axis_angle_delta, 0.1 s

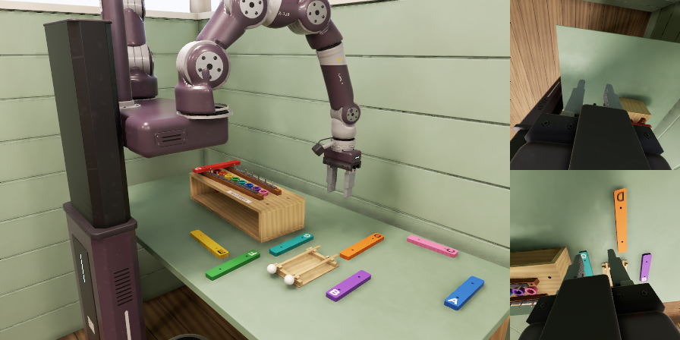R 428 -309 914, 0 1 -100, 1 -100 -1, 47. L 141 445 1016, 0 0 -100, 100 -6 0, 37. Base. Camera -427 -946 1298, 62 73 -30, 76 -65 0

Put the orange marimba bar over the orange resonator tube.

right position: 0.8 -5.2 -1.3; rotation: -0.72 -0.01 0.69 0.7
left position: 0.0 0.0 0.0; rotation: 0.99 0.14 0.01 0.1
base: 0.0 0.0 0.0
